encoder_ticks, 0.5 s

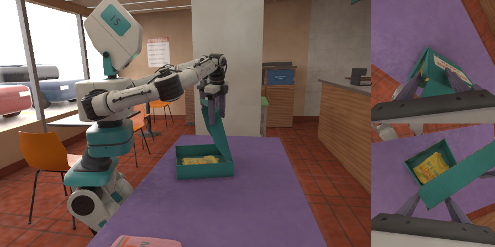R joints 104 26 -84 74 104 -95 -89, 541 -103 275, 4 19 -98, 65 74 17, 79. L joints 107 27 -90 73 -72 92 87, 545 109 275, 3 -19 -98, 63 -76 17, 80. Torso joints 297. Base. Camera 321 -1222 529, 6 97 -23, 100 -8 -4
3226,2345,1090,2890,3233,971,1037,79,3263,2350,1027,2877,1231,3097,3042,80,297,0,0,2048

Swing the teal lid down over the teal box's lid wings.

3182,2482,1119,3131,3215,1077,1096,79,3229,2493,1051,3117,1210,2985,3092,77,297,0,0,2048
